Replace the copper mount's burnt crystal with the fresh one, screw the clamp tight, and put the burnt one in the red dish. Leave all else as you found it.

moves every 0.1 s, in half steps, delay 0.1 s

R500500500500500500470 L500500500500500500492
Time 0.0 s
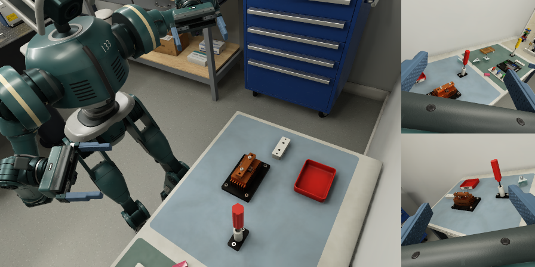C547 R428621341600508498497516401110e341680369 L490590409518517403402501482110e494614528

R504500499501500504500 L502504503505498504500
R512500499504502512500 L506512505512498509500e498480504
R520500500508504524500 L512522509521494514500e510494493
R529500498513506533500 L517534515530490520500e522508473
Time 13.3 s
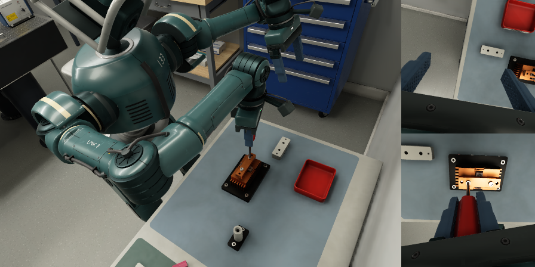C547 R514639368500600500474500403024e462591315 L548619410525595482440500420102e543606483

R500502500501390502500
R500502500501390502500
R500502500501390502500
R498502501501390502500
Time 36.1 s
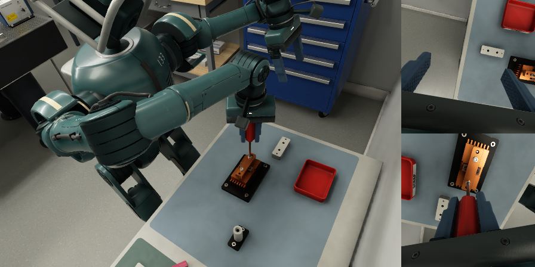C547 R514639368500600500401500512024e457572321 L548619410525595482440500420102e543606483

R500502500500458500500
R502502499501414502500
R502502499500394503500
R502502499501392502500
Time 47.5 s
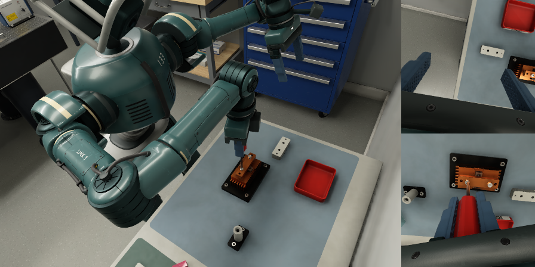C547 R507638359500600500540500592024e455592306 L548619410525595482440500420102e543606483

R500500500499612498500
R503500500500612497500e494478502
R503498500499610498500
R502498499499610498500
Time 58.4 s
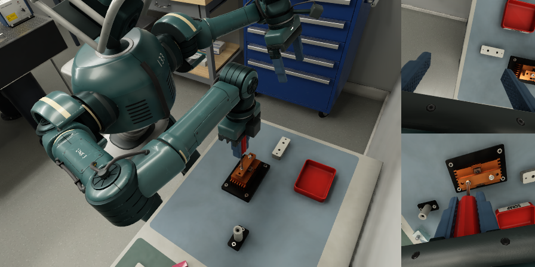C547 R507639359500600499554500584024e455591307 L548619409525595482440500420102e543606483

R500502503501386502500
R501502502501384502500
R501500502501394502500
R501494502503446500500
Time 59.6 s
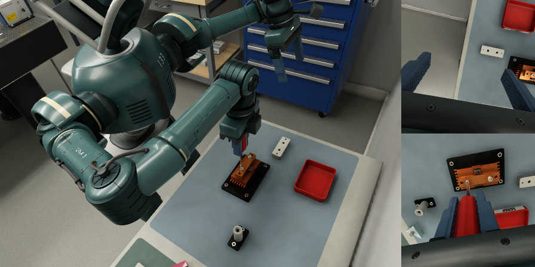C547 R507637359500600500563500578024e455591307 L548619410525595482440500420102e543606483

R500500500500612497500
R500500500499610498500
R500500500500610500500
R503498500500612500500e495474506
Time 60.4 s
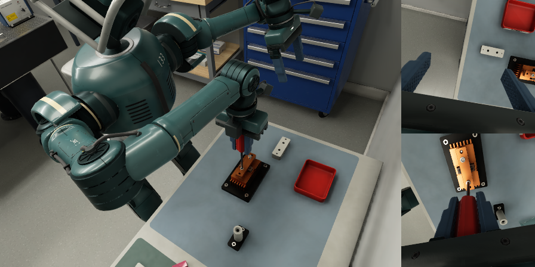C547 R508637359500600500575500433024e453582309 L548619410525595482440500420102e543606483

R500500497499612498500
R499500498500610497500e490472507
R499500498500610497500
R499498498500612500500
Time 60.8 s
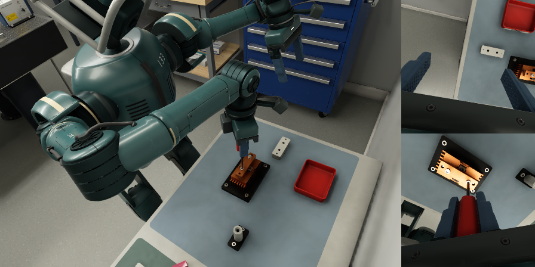C547 R508637359501600500504500400024e451577310 L548619409525595482440500420102e543606483

R499500498500612500500
R500500500499610498500
R500500500499610498500e491468517
R499500498499612498500
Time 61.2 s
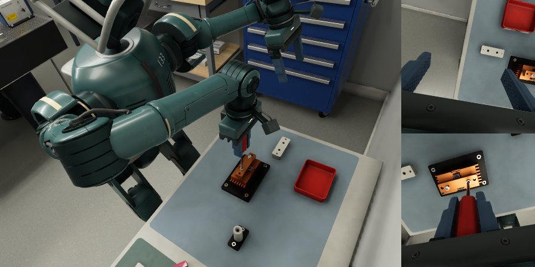C547 R507637359500600500430500428024e450572312 L548619410525595482440500420102e543606483

R499498498500612500500
R497498500500610500500
R498500501499602498500
R498508501499566498500
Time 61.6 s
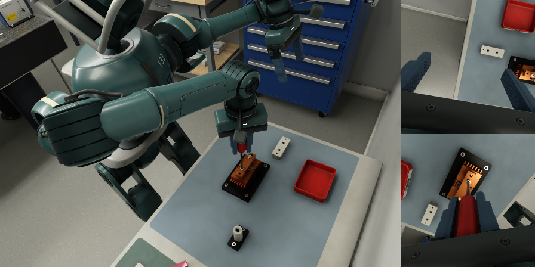C547 R507637358500600500400500500024e448565316 L548619409525595482440500420102e543606483

R500512500500526500500
R499510498
hold
hold
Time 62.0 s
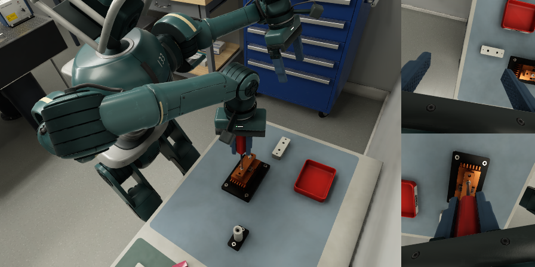C547 R507639359500600500402500521024e448564318 L548619410525595482440500420102e543606483

R500502500500454500500
R502502499501408502500
R503502500501386502500
R503502500501386502500e509528483
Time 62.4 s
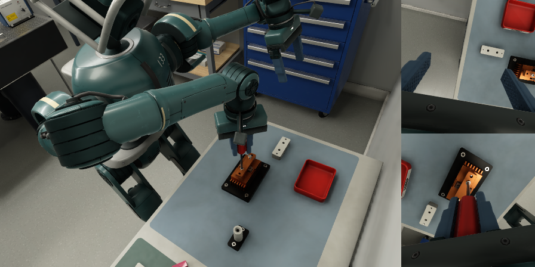C547 R507639358500600500402500479024e449566316 L548619410525595482440500420102e543606483

R501502502501386502500
R501502502501384502500
R501502502501384502500
R501502502503384500500
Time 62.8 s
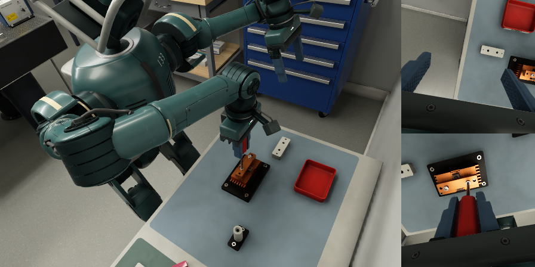C547 R507639359500600499449499414024e450572312 L548619410525595482440500420102e543606483

R501502502503386500500
R501502502503386500500
R501502502501384502500e504522492
R500502503501384502500
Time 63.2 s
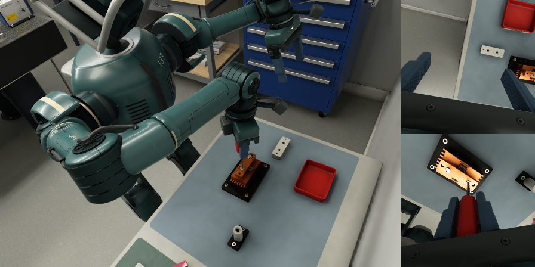C547 R507639359500600500528500404024e452578310 L548619410525595482440500420102e543606483

R500502503501384502500
R500502503503386500500
R500502503503386500500
R500502503503384500500
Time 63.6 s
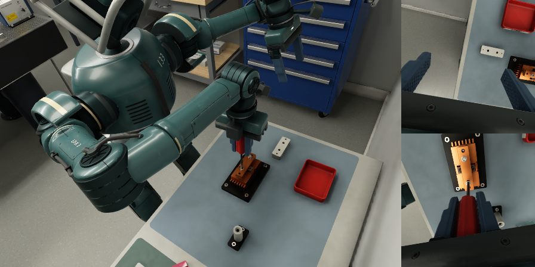C547 R507639359500600499590500456024e453583308 L548619409525595482440500420102e543606483

R500502503503384500500e504518495
R500502503503386500500
R500502503503386500500
R500502503502384503500
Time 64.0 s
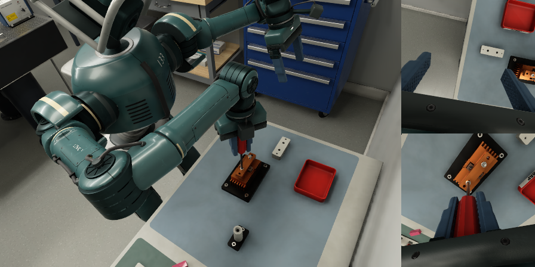C547 R507639359500600499593500536024e454587307 L548619409525595482440500420102e543606483

R501502502502384503500
R500502500504384502500
R498502501503386500500
R498502501503384500500e499512496
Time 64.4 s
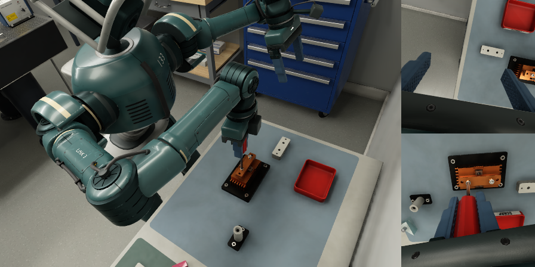C547 R507639359500600499537501593024e455591307 L548619410525595482440500420102e543606483

R501502502501384502500
R501500502502396503500
R501494502501446502500
R500488503503506500500
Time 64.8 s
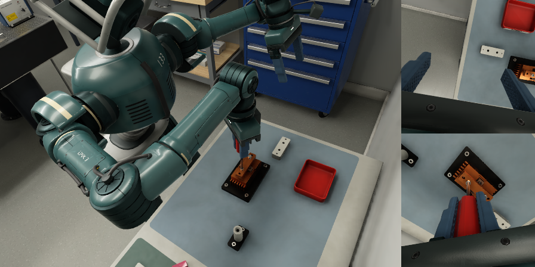C547 R507639359500600499463501593024e455594306 L548619410525595482440500420102e543606483

R500488503502560499500
R500496500500594497500
R500500500499608498500
R501498502500610500500
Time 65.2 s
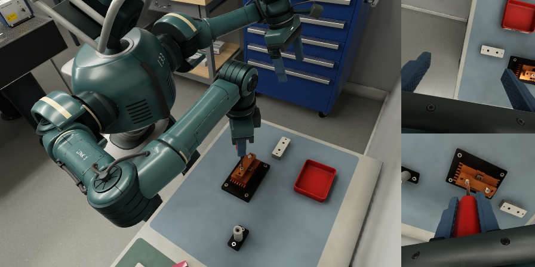C547 R507637359500600500510500599024e455592306 L548619410525595482440500420102e543606483

R501498502500610500500e495478504
R500500500499612498500
R500500500499612498500
R501500502500612497500
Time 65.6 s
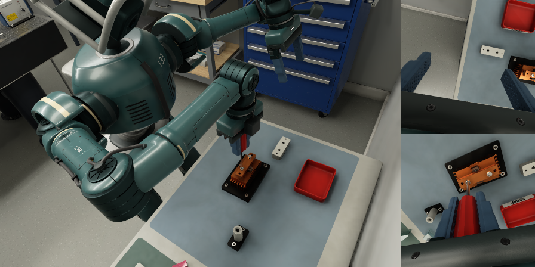C547 R507637359500600500579500562024e454588307 L548619410525595482440500420102e543606483

R503500500500612497500
R502500499499610498500
R502500499500610500500e495474506
R500500500500610500500
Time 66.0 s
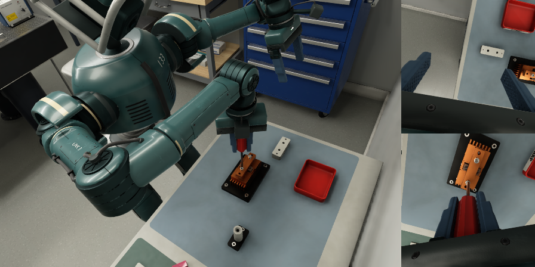C547 R507637359500600500599500486024e453585308 L548619410525595482440500420102e543606483

R502498499499612498500
R502500499499612498500
R502500499499610498500
R499500498499610498500
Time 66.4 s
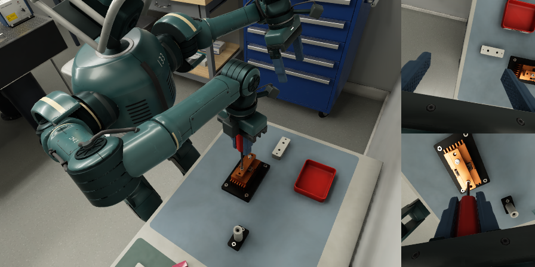C547 R508637359500600500558500419024e452580309 L548619410525595482440500420102e543606483

R500498500499610498500e492472509
R499500498499612498500
R500500497499612498500
R499500498500612497500e490470513
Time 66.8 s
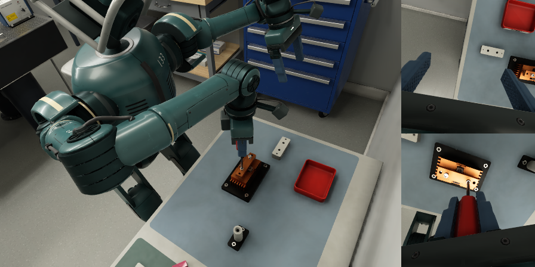C547 R508637359500600500481500402024e451575311 L548619410525595482440500420102e543606483

R499498498500610497500
R499498498500610500500
R499500498500610500500
R500500500499610498500
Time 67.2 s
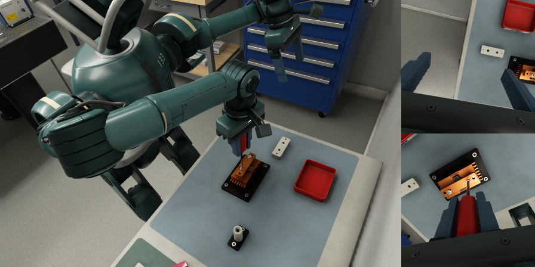C547 R507637358500600500416500445024e449569314 L548619410525595482440500420102e543606483

R498500501499612498500
R498500501500604500500e491466524
R497506500500566500500
R499512498
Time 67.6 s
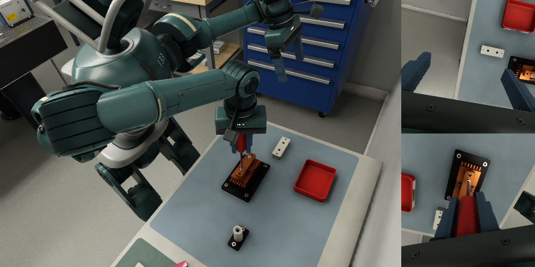C547 R507637358500600500402500518024e448563318 L548619410525595482440500420102e543606483

R500510500500504500500
hold
hold
R500502500500456500500
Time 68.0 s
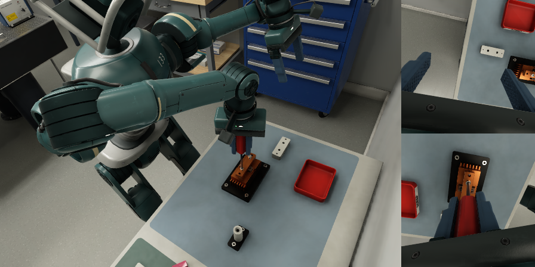C547 R507639359500600500403500522024e448562319 L548619410525595482440500420102e543606483

R500502500501412502500
R502502499501390502500
R502502499501390502500
R501502502501390502500
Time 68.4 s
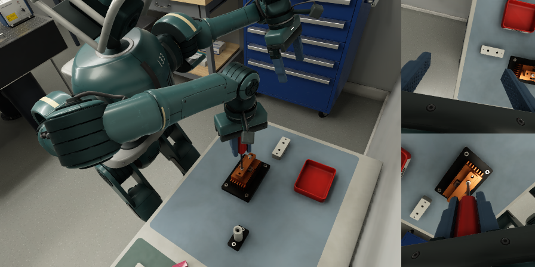C547 R507639358500600500407500464024e449566316 L548619410525595482440500420102e543606483

R501502502501388502500
R501502502501390502500
R501502502501390502500
R501502502501388502500e506524488
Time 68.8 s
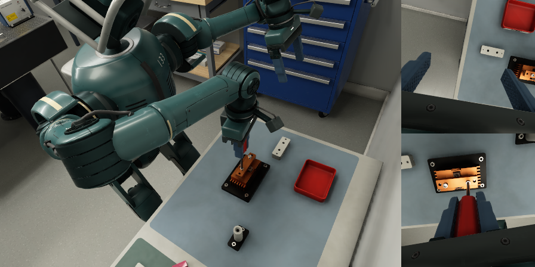C547 R507639359500600499460499408024e450573312 L548619410525595482440500420102e543606483

R501502502503388500500
R501502502503390500500
R501502502501390502500
R501502502501390502500
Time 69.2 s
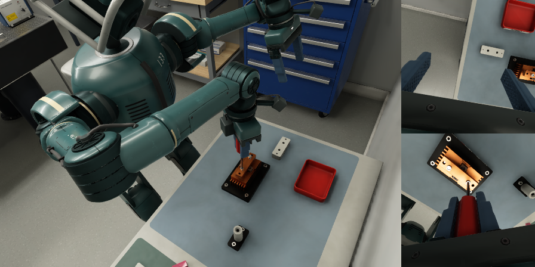C547 R507639359500600500537500407024e452578310 L548619409525595482440500420102e543606483

R501502502503390500500
R501502502503390500500e501520492
R500502503503390500500
R500502503501388502500
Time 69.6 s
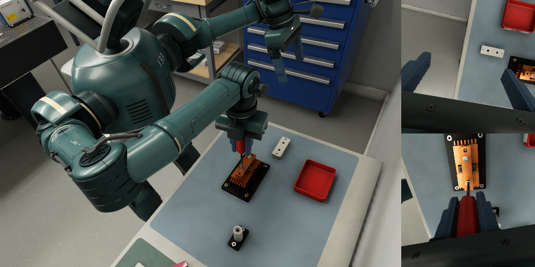C547 R507639359500600500592500461024e453583308 L548619409525595482440500420102e543606483

R500502503503388500500
R500502500503390500500
R500502500503390500500
R501502502501390502500e502516496
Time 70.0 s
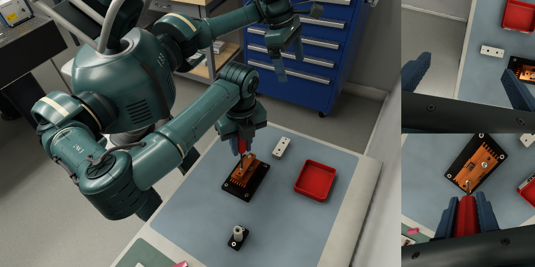C547 R507639359500600499592500539024e454587307 L548619409525595482440500420102e543606483

R501502502501390502500
R500502500503388500500
R500500500503400500500
R500494500503450500500
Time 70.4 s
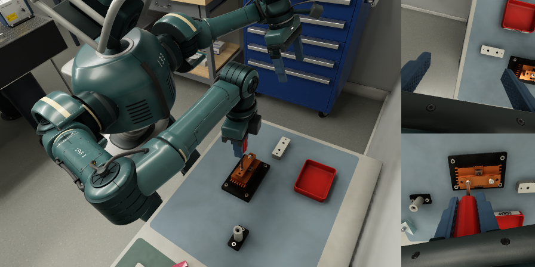C547 R507639359500600500537500593024e454591307 L548619410525595482440500420102e543606483

R501484502500504500500
R500470500500540500500
R499462496500556500500
R497470482500574500500e484472495
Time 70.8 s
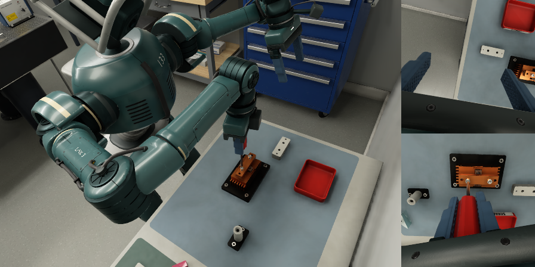C547 R507634359500600500542500591024e454590307 L548619410525595482440500420102e543606483

R496484468499592498500e475474487
R493494458499602498500e468478481
R493498455499604498500
R493500455499604498500
